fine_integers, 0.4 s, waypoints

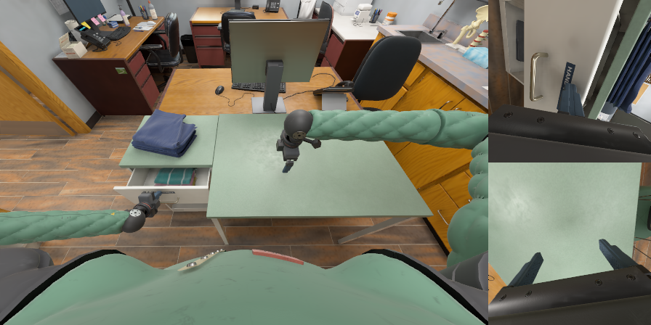R 540 -165 972, 14 0 -99, -99 -1 -14, 108. L 482 436 745, 81 0 -58, 58 0 81, 0. Base. Head 0 54. Camera 131 2 1515, 58 0 -82, 0 -100 0
53987,-16450,97240,-21572,21378,-1528,10774,48192,43622,74488,16485,16559,8500,0,0,0,0,-16,9486

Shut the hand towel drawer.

53988,-16438,97245,-21566,21269,-1556,10774,53464,43699,74712,16437,16529,8564,0,32,-35,2,-18,9485
